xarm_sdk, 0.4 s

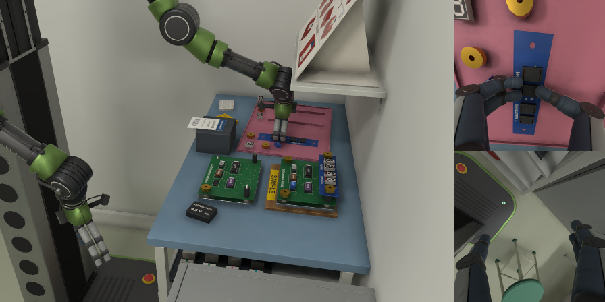R 147 -205 723, 26 -13 -96, 70 -65 28, 126, tips 0 -75 146, 12 74 147, -12 74 147. L 594 321 809, -1 0 -100, 7 100 0, 18, tips 0 17 128, 12 -18 131, -12 -18 130. Base. Camera 601 -958 1503, -13 85 -51, 99 16 2
right.set_servo_cartesian([146.7, -204.9, 722.6, 163.8, -4.3, 48.4])
right.set_gripper_position(850)
right.move_thumb(0.0, -74.9, 145.6)
right.move_index(11.5, 73.7, 146.7)
right.move_middle(-11.5, 73.7, 146.7)
left.set_servo_cartesian([593.5, 320.5, 808.6, -179.7, -0.3, 175.8])
left.set_gripper_position(121)
left.move_thumb(0.0, 17.4, 128.3)
left.move_index(11.5, -17.6, 130.6)
left.move_middle(-11.5, -17.6, 130.4)
base.move(0.0, 0.0, 0.0)

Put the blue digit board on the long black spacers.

right.set_servo_cartesian([146.6, -204.7, 722.7, 163.8, -4.3, 48.4])
right.move_index(11.5, 73.6, 146.7)
right.move_middle(-11.5, 73.6, 146.7)
left.set_servo_cartesian([593.1, 320.8, 820.6, -179.7, -0.5, 175.6])
left.set_gripper_position(21)
left.move_thumb(0.0, 7.4, 123.4)
left.move_index(11.5, -8.5, 126.7)
left.move_middle(-11.5, -9.5, 126.5)
